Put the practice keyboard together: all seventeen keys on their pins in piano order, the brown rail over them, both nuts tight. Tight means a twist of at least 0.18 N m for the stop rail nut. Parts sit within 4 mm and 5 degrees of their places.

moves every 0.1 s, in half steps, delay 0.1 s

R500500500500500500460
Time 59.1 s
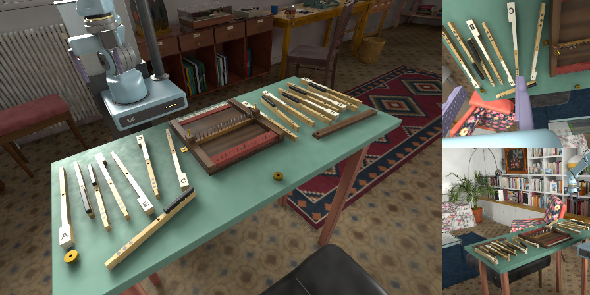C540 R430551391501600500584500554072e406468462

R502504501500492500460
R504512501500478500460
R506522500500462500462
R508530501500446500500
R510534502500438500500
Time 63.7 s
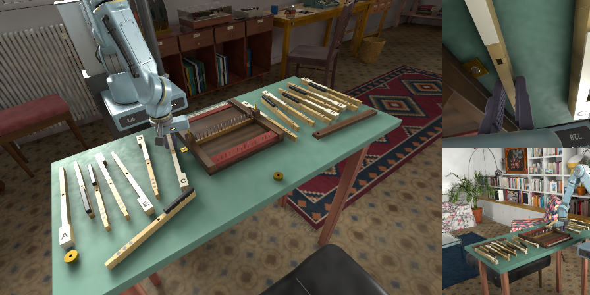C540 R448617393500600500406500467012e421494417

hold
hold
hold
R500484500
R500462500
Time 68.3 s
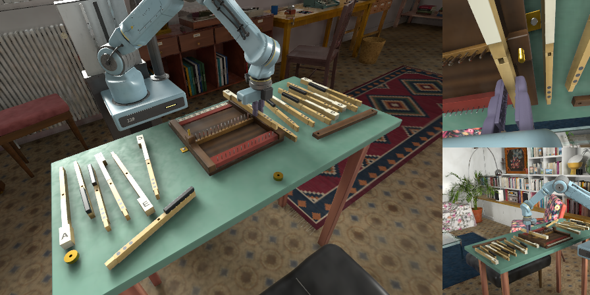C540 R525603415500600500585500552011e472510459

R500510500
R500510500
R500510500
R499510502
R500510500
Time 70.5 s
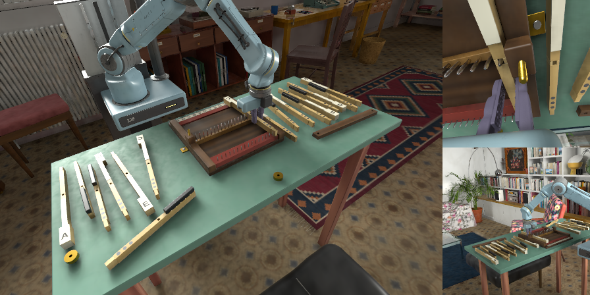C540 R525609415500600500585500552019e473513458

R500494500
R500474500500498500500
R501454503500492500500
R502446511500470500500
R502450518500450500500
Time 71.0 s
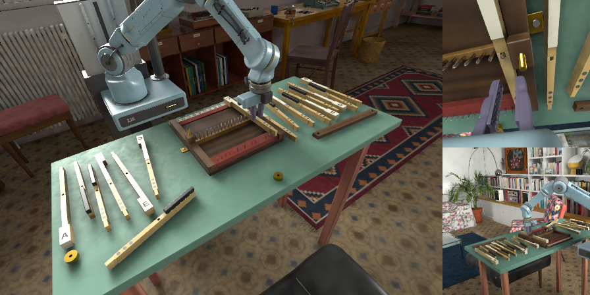C540 R525603415500600500582500557019e471509459

R501458520500438500500
R501470520500434500500
R501484522500434500500
R501492522500434500500
R501498522502434501500
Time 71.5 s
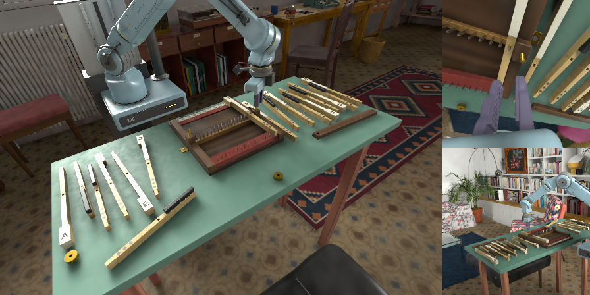C540 R526594421500600500537500593019e465502457

R501500520502434501500
R501500522501434498500
R501500522501434498500
R499500521500434500500
R501500522500434500500e494494498
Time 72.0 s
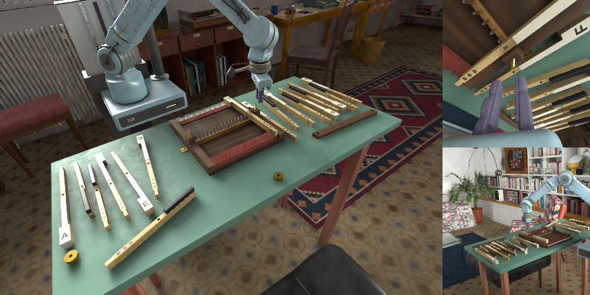C540 R526594427500600500475500597019e462500454

R501500522500434500500
R501502522500434500500
R501506522502434501500
R501510522503434499500
R501516522501434498500
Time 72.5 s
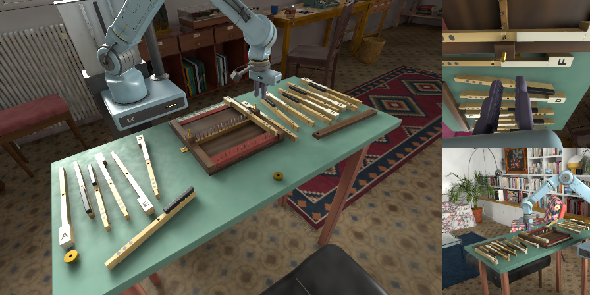C540 R526595433500600500423500563019e461500452

R499518519500434500500
R501520522500434500500
R501522522500436500500
R501522522500434500500
R501524522502434501500
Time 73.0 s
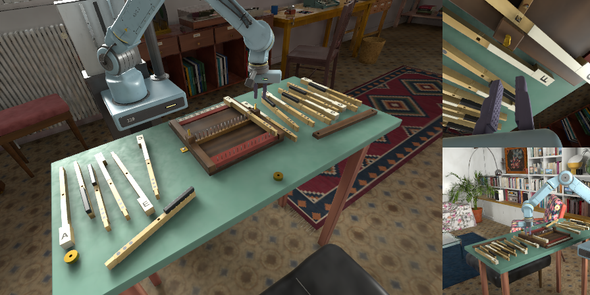C540 R526600438500600500400500506019e462502448

R501526522503436499500
R499526519501440498500
R500522517500452500500
R500516511500464500500
R500510506500478500500
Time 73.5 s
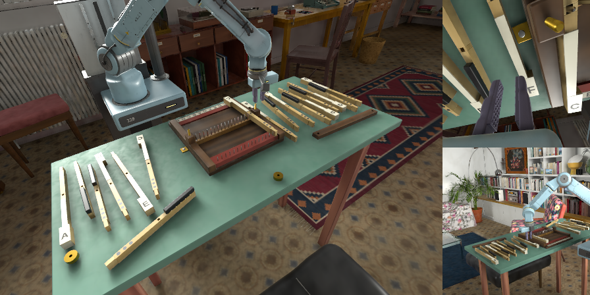C540 R526607444500600500411500454019e463505445

R499504504500490500500
R501502503500496500500
hold
R500500500
hold
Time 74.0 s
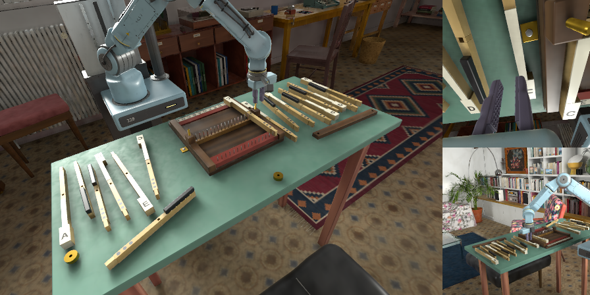C540 R526608444500600500415500447019e463506445

B500501500
B500508500
B500519500
B501533500
B501544499
B501553499
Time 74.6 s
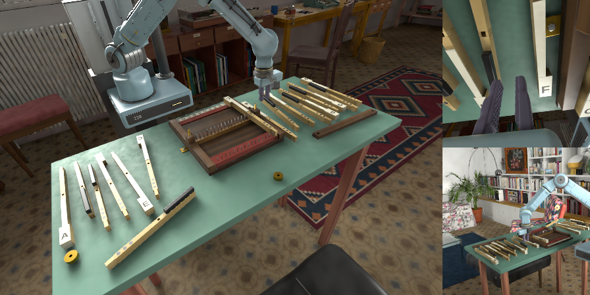C540 R537608451500600500415500448019e474506451

B501558499
B501561500
B501561500
B501557499
B501550499
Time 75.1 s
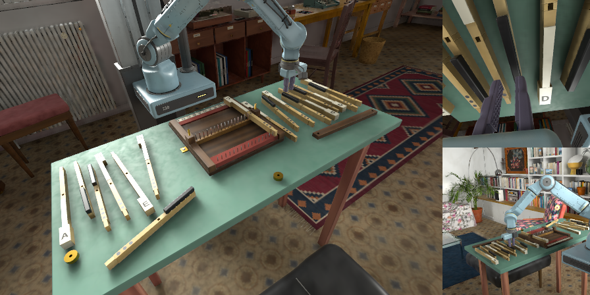C540 R564608468500600500415500448019e501506468

B501540500
B500530500
B500517500
hold
hold
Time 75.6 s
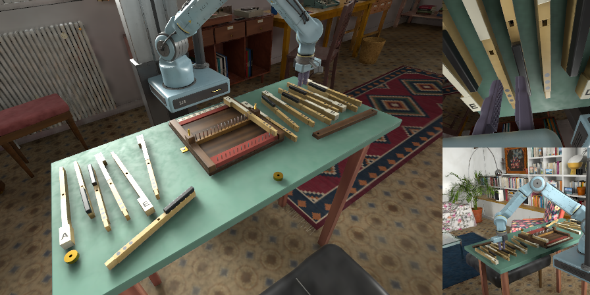C540 R576608474500600500415500448019e513506475

hold
hold
hold
hold
R511504504
R523510508
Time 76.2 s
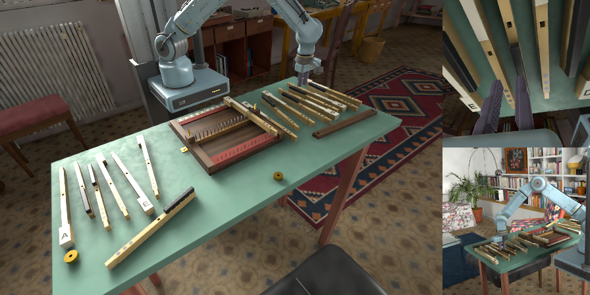C540 R576608474500600500415500448019e513506475

R523520508
R517530506
R509532503
R504528501
R498520499
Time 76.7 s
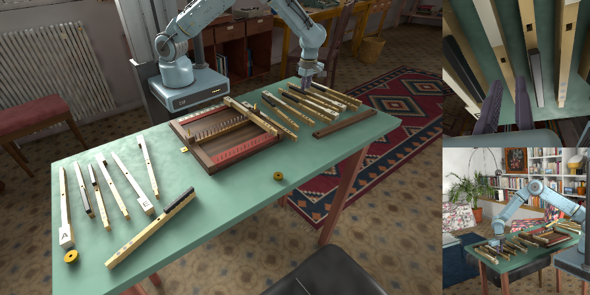C540 R580615476500600500415500448019e518512476

R500512500
hold
R500502500500500500481
hold
hold
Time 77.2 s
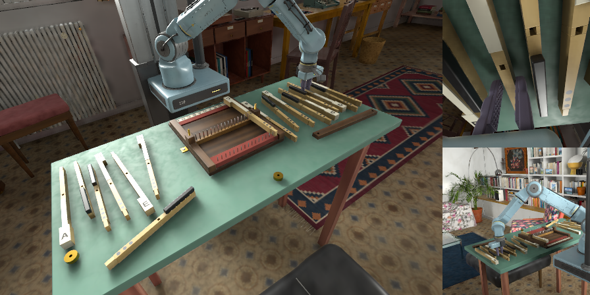C540 R580617476500600500415500448012e519513476

hold
hold
hold
R500496500
R500476500
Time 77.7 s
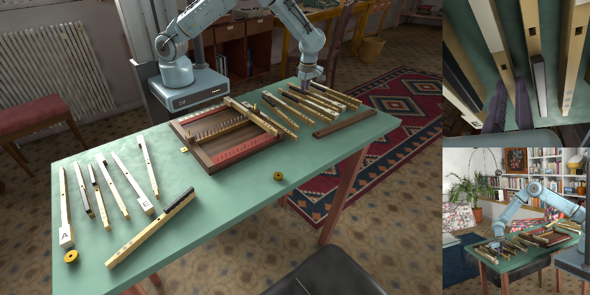C540 R580616476500600500415500448011e519513476

R499454497500504500500
R486440486500520500500
R474440473500538500500
R463450461500554500500
R457466454500564500500
